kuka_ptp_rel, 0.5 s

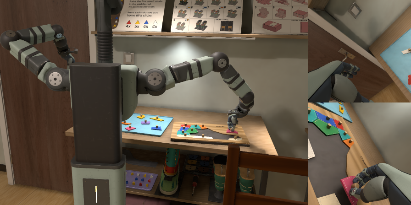R joints 152 64 -59 77 -43 -28 -66, 318 -623 843, 0 1 -100, 98 22 0, 7, tips 13 31 105, 20 52 105, 5 49 105, -9 34 53. L joints 167 58 45 120 72 -12 -34, 440 298 1117, 0 0 -100, -100 0 0, 81, tips 13 10 103, 18 -89 104, 3 -89 105, -11 -90 102. Torso joints 704. Base. Camera -1097 -281 1364, 96 6 -26, 6 -100 2

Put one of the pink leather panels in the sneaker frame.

R: PTP_REL {A1 -2.39, A2 5.04, A3 3.26, A4 -5.81, A5 0.22, A6 -2.98, A7 -2.58}
R: GRIP(0.0)
